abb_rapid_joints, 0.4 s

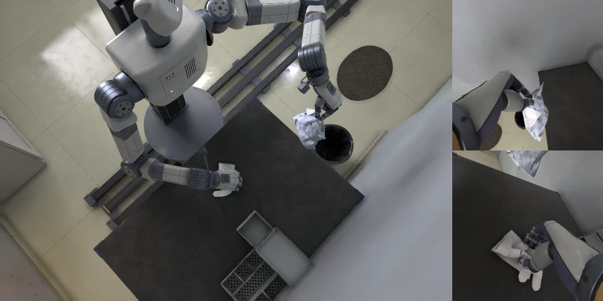R joints 15 18 -18 118 -138 89 165, 465 -97 738, -4 5 -100, 64 77 1, 33, tips 15 19 125, 21 69 126, 4 66 126, -13 67 122, -28 67 109. L joints 74 59 -51 118 62 -88 74, 556 240 1002, 14 -29 -95, -95 -31 -4, 0, tips 14 -40 125, 16 -53 126, 6 -45 63, -10 -43 56, -22 -42 51. Torso joints 572. Base. Camera 620 -260 2080, -18 17 -97, 69 72 0
T_ROB_R: MoveAbsJ [15.4,18.0,-18.2,117.6,-138.4,89.3,165.2], vmax, fine, tool0;
T_ROB_R: g_MoveTo 33.4;
T_ROB_R: Set_thumb [15.1,18.9,124.6];
T_ROB_R: Set_index [21.2,68.9,125.9];
T_ROB_R: Set_middle [3.9,65.7,126.0];
T_ROB_R: Set_ring [-12.8,67.0,122.0];
T_ROB_R: Set_little [-27.7,67.2,109.4];
T_ROB_L: MoveAbsJ [74.3,59.0,-50.9,118.0,61.5,-87.6,74.1], vmax, fine, tool0;
T_ROB_L: g_MoveTo 0.0;
T_ROB_L: Set_thumb [14.0,-40.0,125.5];
T_ROB_L: Set_index [16.3,-53.0,126.0];
T_ROB_L: Set_middle [6.3,-45.2,62.5];
T_ROB_L: Set_ring [-10.2,-42.8,55.6];
T_ROB_L: Set_little [-21.8,-41.6,51.1];
Set_torso [572.1];
Set_base [0.0,0.0,0.0];

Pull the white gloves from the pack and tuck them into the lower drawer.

T_ROB_R: MoveAbsJ [15.8,17.9,-18.2,117.8,-138.2,89.9,165.6], vmax, fine, tool0;
T_ROB_R: g_MoveTo 15.0;
T_ROB_R: Set_thumb [15.2,27.9,123.7];
T_ROB_R: Set_index [21.2,57.6,125.0];
T_ROB_R: Set_middle [3.9,55.3,125.0];
T_ROB_R: Set_ring [-12.8,57.4,122.0];
T_ROB_R: Set_little [-27.8,57.9,109.4];
T_ROB_L: MoveAbsJ [75.7,62.4,-52.7,114.0,60.2,-85.3,71.3], vmax, fine, tool0;
T_ROB_L: Set_thumb [16.6,-61.7,117.5];
T_ROB_L: Set_index [20.6,-31.5,116.6];
T_ROB_L: Set_middle [6.3,-45.0,63.1];
T_ROB_L: Set_ring [-10.4,-43.0,55.2];
T_ROB_L: Set_little [-21.1,-40.8,51.9];
Set_torso [568.2];
Set_base [0.1,-0.1,0.0];
